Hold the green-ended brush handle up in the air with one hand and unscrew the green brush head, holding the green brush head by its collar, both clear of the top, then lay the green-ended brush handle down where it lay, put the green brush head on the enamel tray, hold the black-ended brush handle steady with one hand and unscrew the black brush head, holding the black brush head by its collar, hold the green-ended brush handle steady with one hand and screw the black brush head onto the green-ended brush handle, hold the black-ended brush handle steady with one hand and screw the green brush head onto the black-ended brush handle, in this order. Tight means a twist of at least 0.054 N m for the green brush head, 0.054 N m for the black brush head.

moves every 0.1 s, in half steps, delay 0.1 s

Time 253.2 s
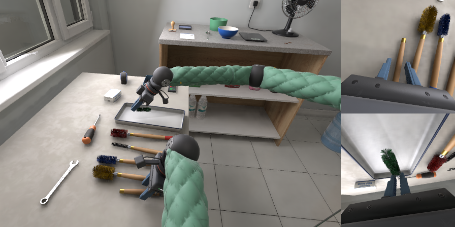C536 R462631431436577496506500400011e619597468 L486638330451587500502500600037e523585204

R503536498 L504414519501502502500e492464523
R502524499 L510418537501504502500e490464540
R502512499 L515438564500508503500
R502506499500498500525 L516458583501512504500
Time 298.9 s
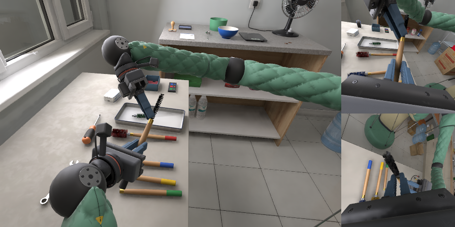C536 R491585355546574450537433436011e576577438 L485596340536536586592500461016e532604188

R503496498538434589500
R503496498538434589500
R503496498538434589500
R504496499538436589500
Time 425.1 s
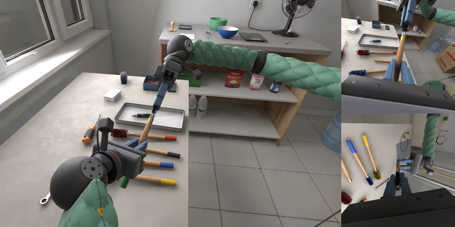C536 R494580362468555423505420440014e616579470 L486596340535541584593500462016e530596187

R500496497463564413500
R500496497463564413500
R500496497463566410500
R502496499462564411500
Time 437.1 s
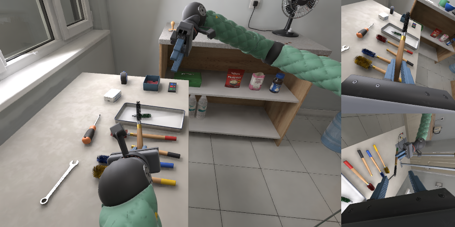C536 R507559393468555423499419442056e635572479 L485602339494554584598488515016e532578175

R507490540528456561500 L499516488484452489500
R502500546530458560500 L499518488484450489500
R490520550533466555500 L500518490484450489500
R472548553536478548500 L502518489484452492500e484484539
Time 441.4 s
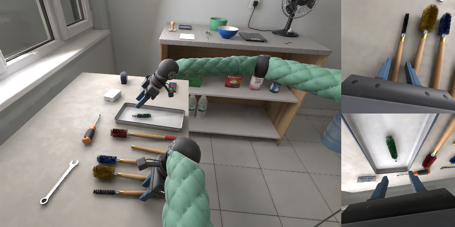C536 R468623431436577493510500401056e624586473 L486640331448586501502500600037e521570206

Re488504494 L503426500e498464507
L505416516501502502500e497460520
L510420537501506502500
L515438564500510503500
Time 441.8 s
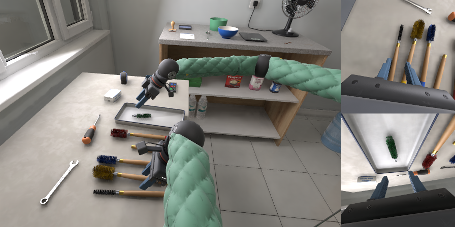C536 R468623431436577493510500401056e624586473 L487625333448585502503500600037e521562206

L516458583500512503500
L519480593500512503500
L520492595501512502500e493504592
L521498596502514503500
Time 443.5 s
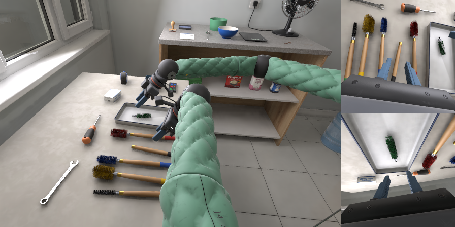C536 R467623431436577493510500401035e623586472 L493620374445583512522500598037e519560242

R471550494e475512483 L471570511e502544523
R479550495e470530480 L479572508e502548523
R492548496 L490566503e503552518
R500532497 L497544500e503536510
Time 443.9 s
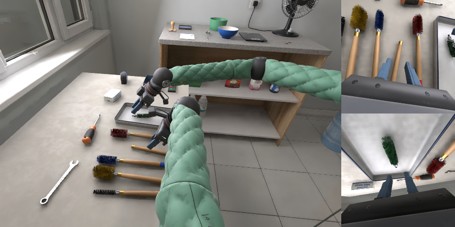C536 R462634430436577493510500401033e619590470 L488635377446583512523500597037e520567245

R502518496 L500530497
R502510496 L503516498
R500504497 L502506499
L502500499
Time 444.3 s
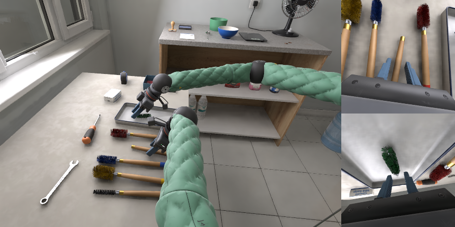C536 R462640430436577493510500401033e619592469 L488642377446583513523500597037e520572245

R502498499
R502496499500500500468 L502496499500500500463
hold
hold
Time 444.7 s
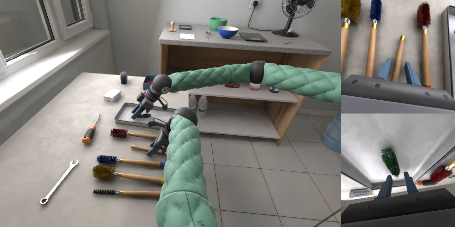C536 R462640430436577493510500401033e619593469 L488643377446583513523500597037e520572245

hold
hold
hold
hold
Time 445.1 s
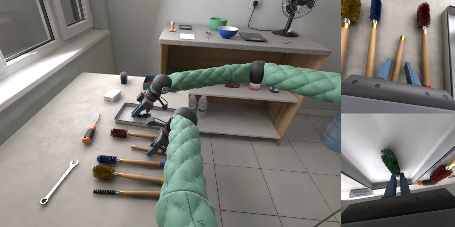C536 R462640430436577493510500401011e619593469 L487643377446583512523500597037e520572246

hold
hold
hold
R500476497 L502476496
R502452496 L502454496
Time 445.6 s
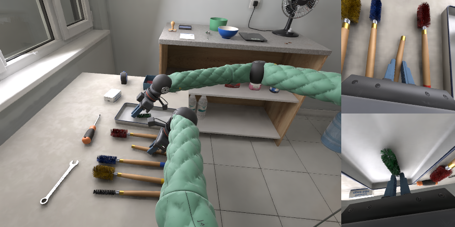C536 R462640430436577493510500401011e619593469 L487643377446583512523500597017e520572246

R502426496 L500428497503502500500
R505412494503498500500 L501418494503506500500
R511400482514490505500e485488496 L498410484508518504500e497464462
R523402468525480507500e499468506 L497418475512534506500
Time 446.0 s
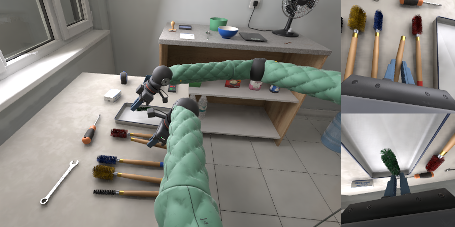C536 R462627430436576493511500401011e619588470 L487630376446583515525499597017e519566243

R530414453533472508500e500460507 L493434468516544508500
R533424451537468510500 L494450465518546507500
R532444446537468510500 L495464466519548509500
R534450448538466511500 L495468466519548509500
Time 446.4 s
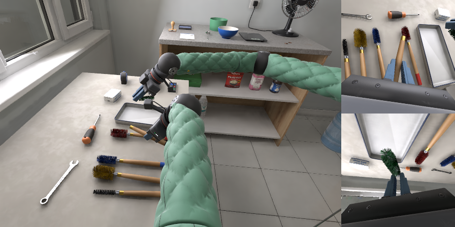C536 R467610422432573498527522406011e621581472 L486617371449577537550492586017e519561225

R534456448537466510500e496496498 L496472468518548507500e511516417
R536456448538466511500e504488502 L498472467516548508500e516510421
R535458447538468511500e502480503 L499472466517548510500e511510427
R535458447538468511500e497486500 L500474463519548509500e515512432
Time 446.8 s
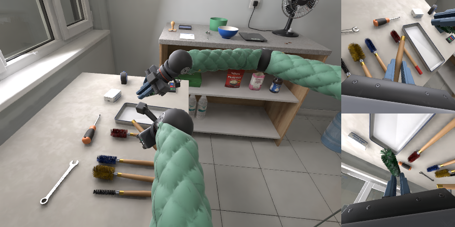C536 R474601412427568500545549425011e624577474 L485611364461569562577487562017e522563205

R532460446537468510500e497488500 L500474463518546507500
R530462450534468509500e501484502 L498474464518544507500
R530460453533470511500 L501474467516542508500e511550464
R532464452534472509500 L502476466515542507500e514592465
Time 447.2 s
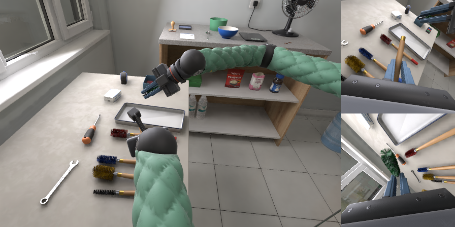C536 R481593401421562500554570453011e626573475 L485606357481559579594487533017e525563191

R531462447534470509500 L503478463515544507500
R531456445537468510500 L500474460518546507500
R536458444537468510500 L502474459519548509500e515620504
R536458441538468511500 L505474459519548509500
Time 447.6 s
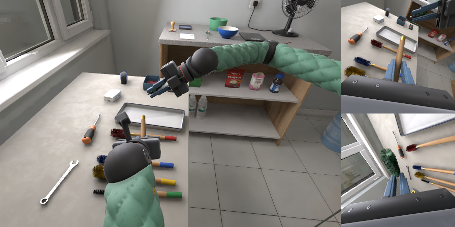C536 R487585391417556497556582484011e627569476 L485601350504549587599490501017e528581184

R535462439538466511500 L504476462518544507500
R532464436538466511500e484478492 L503478468515536507500
R528472430537468510500e473478487 L502484476509526506500
R521482417534470509500e459482481 L503488483505518504500
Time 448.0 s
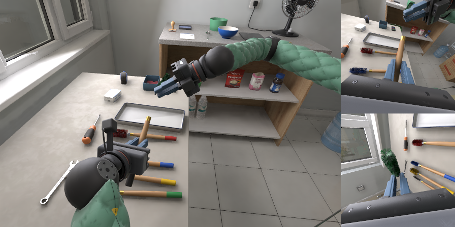C536 R494578379414550492548585520011e626564475 L486597342528540587596497471017e531596185

R508500417525476507500 L502492489504512502500
R492518432514488505500 L502496493
R486526448
R488520464
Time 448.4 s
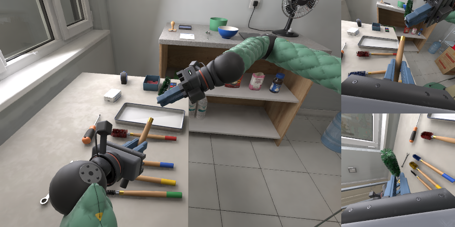C536 R496578363413548487538582543011e618562472 L486595340535537586592500462017e531599187

R493510478
hold
L502496499
hold
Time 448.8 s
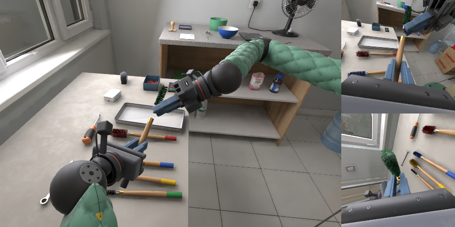C536 R494582358413547487538582543011e613564469 L486595340535537586592500462017e531598187

hold
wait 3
L503498500
hold
hold
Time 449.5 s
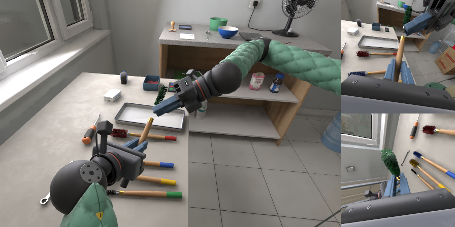C536 R494581358413547487538582543011e613565469 L486596340535538586592500462017e531598187

hold
R500502493
R498506487
R497508485
R498504487
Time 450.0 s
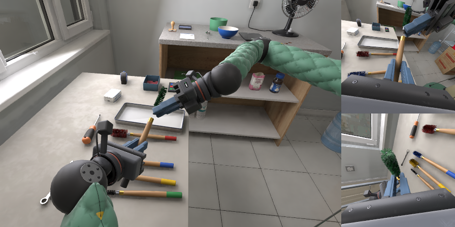C536 R494582357413547487538582543011e612565468 L486596340535538586592500462017e531598187

R500500490
R500500493
R501500494
R501500494
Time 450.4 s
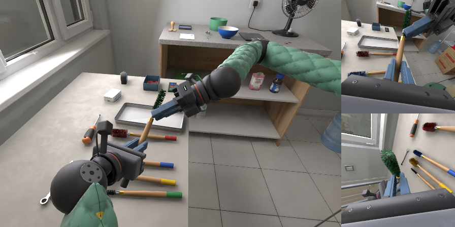C536 R493584356413547487538582543011e610566467 L486596340535538586592500462017e531598187

R501500494
R501498494500500497500
R502498496497506490500e480490490
R502498496494512482500
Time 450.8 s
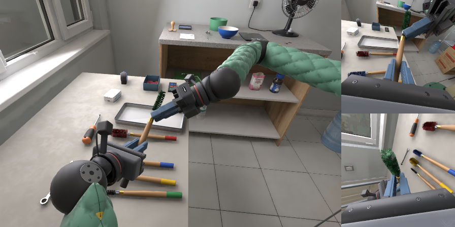C536 R493584355413548487538582543011e610566467 L486596340535538586592500462017e531599187

R499496496491516477500
R499498496489520471500
R499496496482530459500
R500496497476538448500e441470457
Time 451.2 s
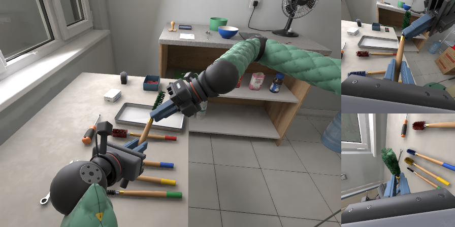C536 R492584355421560493555576533011e604562464 L486596340535537586593500462017e531598187

R499496496474542442500
R501494494476544441500
R502494496476544441500
R500496497474544442500
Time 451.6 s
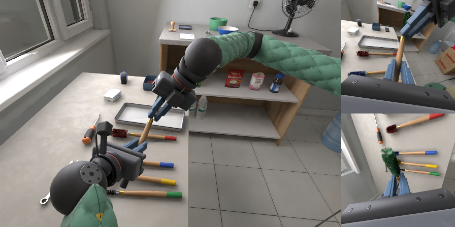C536 R492584355449586500586551502011e594556456 L485596340535537586593500462017e531599187

R499498498474542442500
R499496498474542442500
R500496497474544442500
R502498499474544442500e459520461
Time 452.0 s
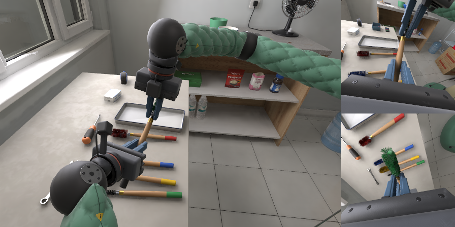C536 R492584355489599493594509468011e584555447 L485596340535538586593500462017e531598187

R500498500474544442500
R500498500474544442500
R500500500474542442500
R500500500474544442500
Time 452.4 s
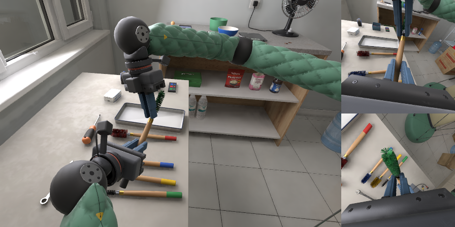C536 R491584355525593473574464443011e579559441 L485596340535538586593500462017e531598187

R502498499474544442500
R502498499476542443500
R503500500481534454500e495536494
R503500500485526466500
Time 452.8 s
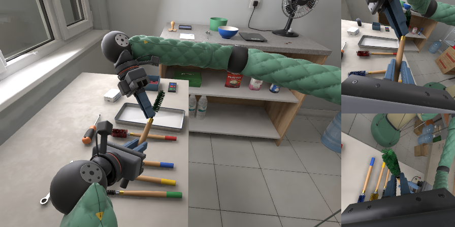C536 R491584355548570447532430436011e577568440 L485596340535538586593500462017e531598187

R502494503493514483500
R504490505
R505494504
R505496504500500500500
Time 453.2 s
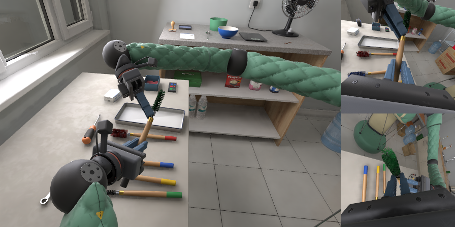C536 R491584356551558437512422439011e578570441 L486595340535538586593500462017e531599187

hold
hold
R502498499500500500500
hold
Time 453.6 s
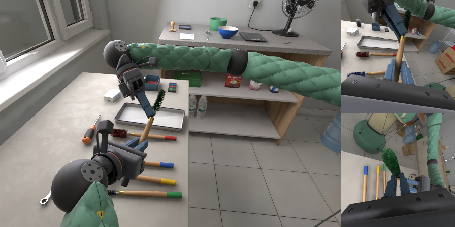C536 R492584356551558436512422439011e579571442 L486595341535537586592500462017e531599187

R504496499
hold
R503496500500500500525
hold
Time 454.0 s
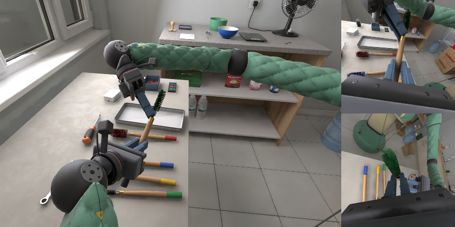C536 R492584356551558436512422439011e579571442 L486595341536537586592500461017e531599187

hold
hold
R502496499501498502500
R504494502505494516500
